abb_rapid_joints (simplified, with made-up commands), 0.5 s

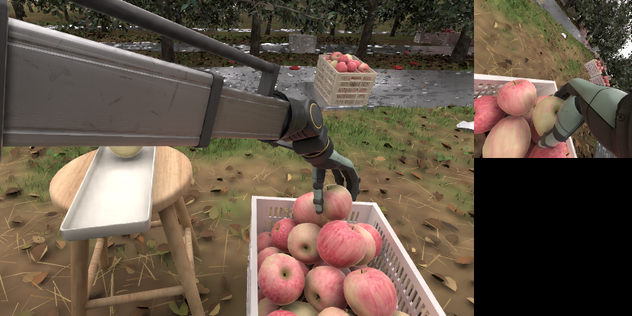R joints 55 71 160 142 -30 -41 20, 439 -654 389, -29 -10 -95, 45 -89 -4, 77, tips 16 1 125, 21 92 125, 4 93 125, -13 89 122. Torso joints 307. Camera -25 -320 777, 86 -20 -48, -21 -98 3
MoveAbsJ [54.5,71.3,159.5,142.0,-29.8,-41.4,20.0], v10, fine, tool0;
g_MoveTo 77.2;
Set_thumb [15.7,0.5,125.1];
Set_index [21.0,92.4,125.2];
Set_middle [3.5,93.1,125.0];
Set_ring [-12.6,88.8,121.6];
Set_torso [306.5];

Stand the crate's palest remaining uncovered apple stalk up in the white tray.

MoveAbsJ [54.6,74.6,153.5,136.1,-28.1,-44.2,17.6], v100, fine, tool0;
g_MoveTo 62.7;
Set_thumb [16.0,19.7,125.7];
Set_index [20.5,80.0,125.6];
Set_middle [3.8,86.6,124.5];
Set_ring [-12.6,89.0,121.7];
